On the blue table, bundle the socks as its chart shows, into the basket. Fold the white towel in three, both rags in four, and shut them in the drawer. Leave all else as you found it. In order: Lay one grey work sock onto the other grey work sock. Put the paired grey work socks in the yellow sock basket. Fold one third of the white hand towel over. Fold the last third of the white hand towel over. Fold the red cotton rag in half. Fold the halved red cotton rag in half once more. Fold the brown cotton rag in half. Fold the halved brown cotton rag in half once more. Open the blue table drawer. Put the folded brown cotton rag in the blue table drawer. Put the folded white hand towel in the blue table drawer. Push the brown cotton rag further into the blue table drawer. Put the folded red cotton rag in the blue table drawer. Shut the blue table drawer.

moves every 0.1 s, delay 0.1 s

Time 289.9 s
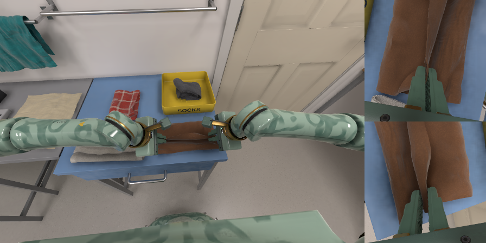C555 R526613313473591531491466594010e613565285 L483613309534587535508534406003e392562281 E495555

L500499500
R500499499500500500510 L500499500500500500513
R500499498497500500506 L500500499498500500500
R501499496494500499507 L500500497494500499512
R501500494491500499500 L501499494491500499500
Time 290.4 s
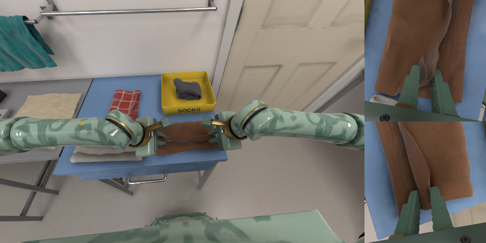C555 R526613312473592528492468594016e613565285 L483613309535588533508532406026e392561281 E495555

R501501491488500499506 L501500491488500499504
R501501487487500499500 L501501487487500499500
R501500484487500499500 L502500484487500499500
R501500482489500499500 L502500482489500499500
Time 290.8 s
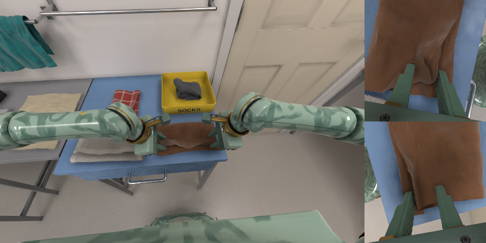C555 R527614307474596511491487599030e612562288 L483614304536592515509513401030e392559282 E495555

R501499483492500499505 L502499483492500499505
R501496486494500499500 L501496486494500499500
R501493490495500499500 L501493490495500499500
R501489494496500500500 L501489494
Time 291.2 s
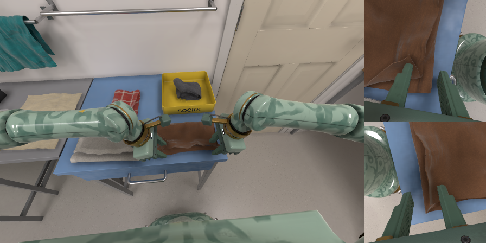C555 R527613302476597502491496600035e612561288 L483613298537593507509504400035e392558283 E495555

R501486496497500500510 L500485496498500500510
R501485498 L500484498498500500500
R500486499 L499486499
R501487500 L499487500
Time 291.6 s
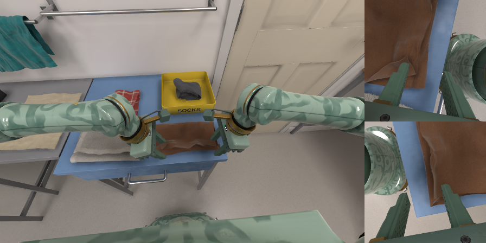C555 R528607301476597499491499600045e612558289 L484607297537593504509501400045e392554284 E495555

R503487501 L498487501
R505487502 L496487501
R506488503 L495488502
R507488505 L494488503
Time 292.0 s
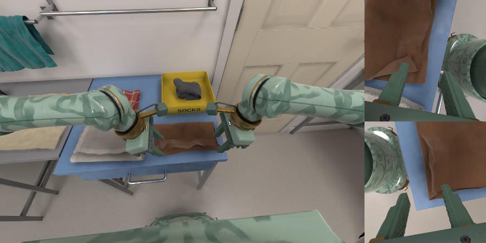C555 R529602302476597499491499600045e613554290 L482602297537593504509501400045e391551284 E495555

R508489506 L494489504
R509489506 L492489505
R510490507 L491490506
R510490508 L491490507
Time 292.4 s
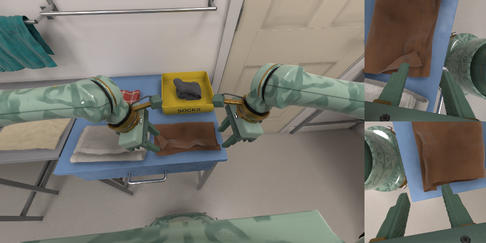C555 R533597304476597499491499600045e616551288 L479597299537593504509500400045e388547283 E495555

R510491508 L492491506
R508493506 L493493505
R506495505 L495495504
L497497502
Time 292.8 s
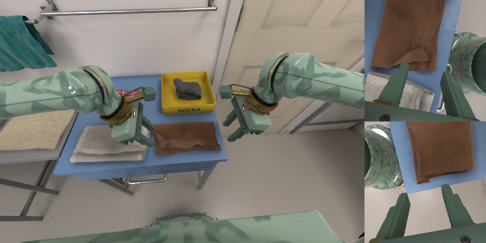C555 R536594307476597498491499600045e618548287 L476594302537593504509500400045e386545281 E495555

hold
hold
hold
R502499501500501500500 L501500501499497501468
R503499502500503499500 L503500502499493501500
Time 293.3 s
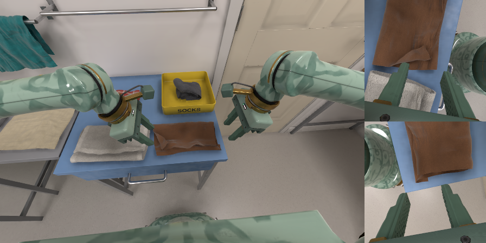C555 R537594308476597498491499600045e618548286 L476594302537593504510500400044e385544281 E495555

R505500504500506499500 L505500503498489502500
R505500504499508499500 L506501503498486502500
R506500505499509499500 L506501504498483503500
R507499505500509499500 L506501503498482503500
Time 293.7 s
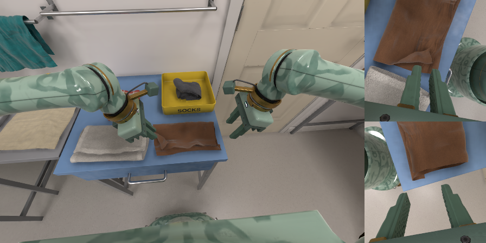C555 R539594310477597500502500600045e619547285 L478594304533594508530498405013e389542284 E495555

R507499505500509499500 L506502504498482503500
R506499505500509499500 L507502504498482503500
R506500506500509499500 L507503504498481503500
R506500505500509499500 L506502504498481503500
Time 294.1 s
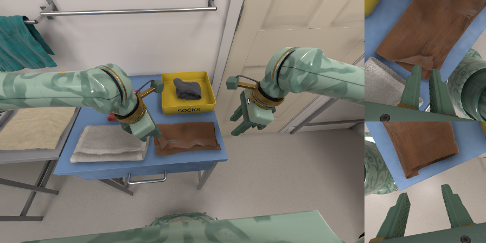C555 R542594312479598503514500599045e620546284 L480595306526596513551497414013e394540288 E495555

R505499505500509498500 L506503503498481503500
R505499505500509498500 L506503504498482503500
R504500505500509499500 L506503503497482503500
R505500505500509499500 L506503503497482503500
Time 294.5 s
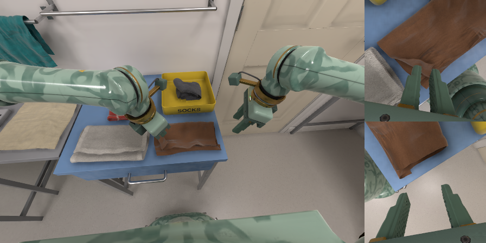C555 R544594314481598505527500596045e621545284 L483597308518597516573498431013e400536293 E495555

R504499504500509499500 L506503503498482503500
R503499504499510499500 L506504503498481503500
R503500504499511499500 L506504503498481503500
R503500504499513499500 L505504503498482503500
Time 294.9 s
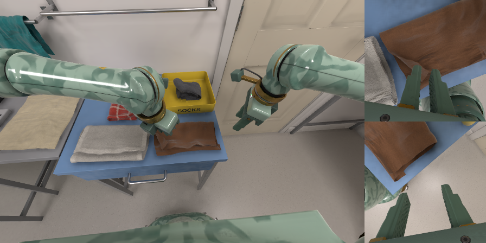C555 R545594316484598507540500591045e621545284 L485598309509598516589500454013e408533297 E495555

R503499504499516499500 L505504503498482504500
R503499505499517499500 L506504503498482504500
R503500505499518499500 L507504504498482504500
R503500505499518499500 L507505504497482504500
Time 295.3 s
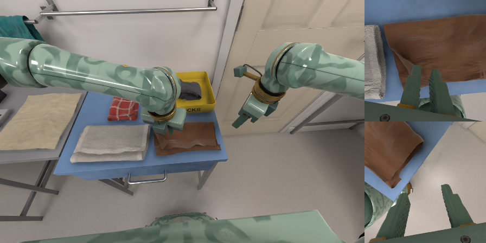C555 R547594318487599509560501580045e620543285 L487600311499599514598504478013e417529300 E495555

R502499505498518498500 L507506504497482504500
R502499504498518498500 L507507503498482504500
R502499504499518499500 L506507503498482504500
R502500503499518499500 L505507502498482504500
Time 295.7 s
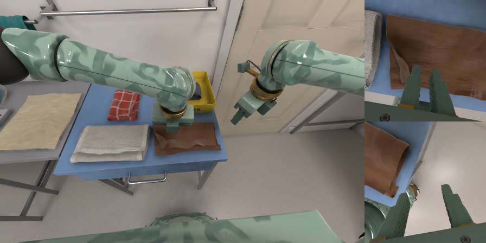C555 R548594320492599509579501561045e619542287 L490603312489599509599510505013e426527302 E495555

R502500503499518499500 L504508502498482504500
R502499502498518499500 L504509501498482503500
R502499501498518499500 L503509500498482503500
R501499501499517499500 L501509499498483504500
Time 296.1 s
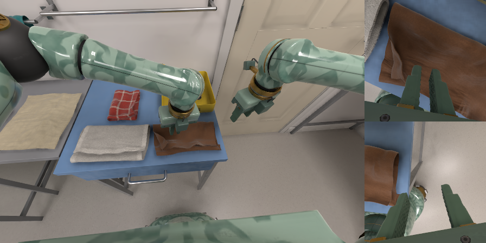C555 R549594322496600509592500538045e618540288 L492607313482598502594516530013e434526303 E495555

R500500500499515499500 L500511500499489503500
R500500499499512500500 L500514500
R500499499499510500500 L500516499
R500499499499508500500 L500516499
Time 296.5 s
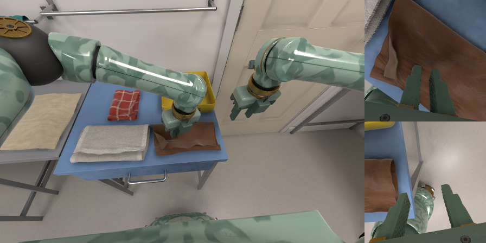C555 R549594322498600508598500518045e616539290 L492612314479598498588520542013e439528303 E495555

R500500499499507500500 L500513499
R500500499499505500500 L500510500
L500505500
R500499500500501500500
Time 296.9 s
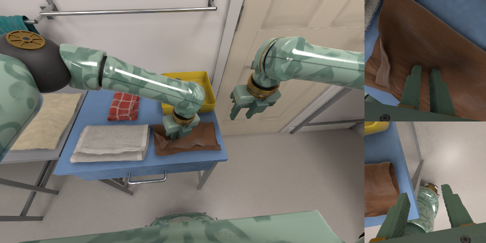C555 R549594322499600507600500509045e616538290 L492617313479598498589520542013e439532303 E495555

hold
hold
L498500499501500497508
L496500498502500495517
L495500497502500494500
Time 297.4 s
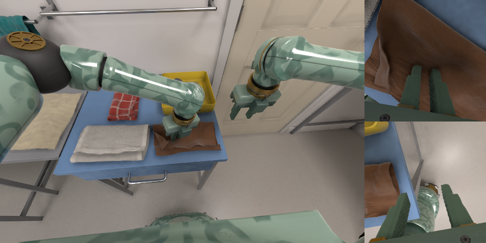C555 R549594322499600507600500509045e616538290 L492618313480598499589518542013e438533303 E495555

L495500497502500495508
L495499498502500497500
L496499498501500498508
L496500498501500498500
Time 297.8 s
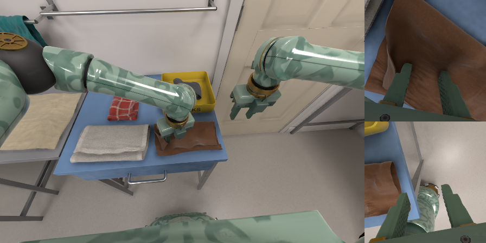C555 R549594322499600507600500509045e616538290 L490618312487599502590511542038e432533303 E495555

L495500498501500498508
L495500497501500498500
L495499497501500499509
L495500497500500499500
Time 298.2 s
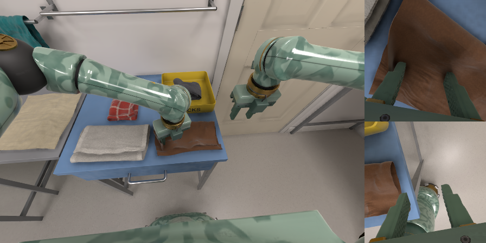C555 R549594322499600507600500509045e616538290 L488618312490599503590508542054e428533302 E495555

L495500498500500499508
L496500498e492504499
L496499497501500499508
L495499497
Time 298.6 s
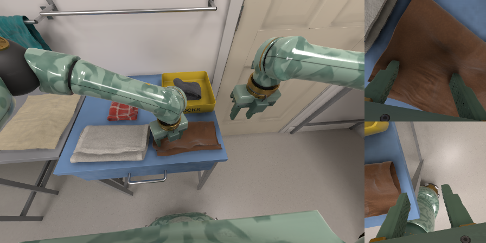C555 R549594322499600507600500509045e616538290 L486618311492600504590506542071e425533302 E495555

L495499498500500500509
L495500498500500500500
L496500498500500499508
L496500497
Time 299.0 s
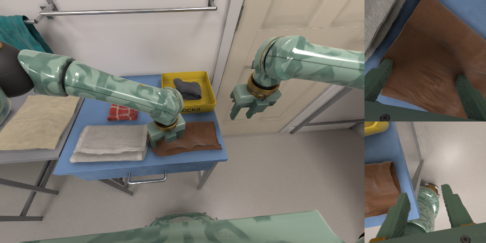C555 R549594322499600507600500509045e616538290 L484618310492600504590505542088e423533301 E495555

L496499497
L497499498501500500500
hold
hold
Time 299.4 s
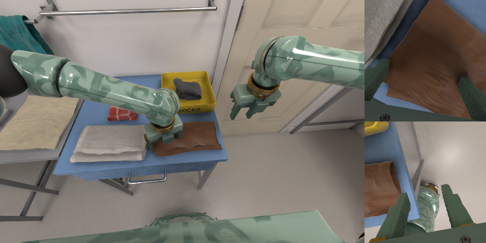C555 R549594322499600507600500509045e616538290 L483618309493600505590504542096e421533301 E495555

L500500500
R499500499500500500503 L500499500
R494503498 L500492499
R487506496 L499484499500500500490
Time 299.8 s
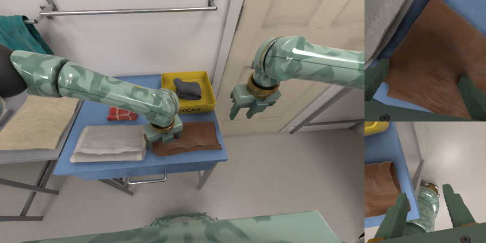C555 R549594322499600507600500509048e616538290 L483617309493600505590504542096e421533301 E495555

R481509495 L498478499500500500490
R478510495 L495475499500501500474
R476511496 L488477498500503499500
R476511496 L480480497500506499500
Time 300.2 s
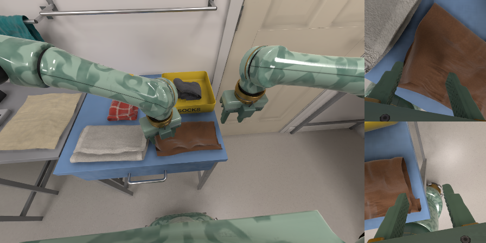C555 R539599320499600507600500509048e609540297 L480607309494600505591503541060e416525299 E495555

R477510497 L471483497500507499500
R480509497 L464486496500507499500
R482508498 L460488495501507499500
R485509498e487510507 L458489495501507499490
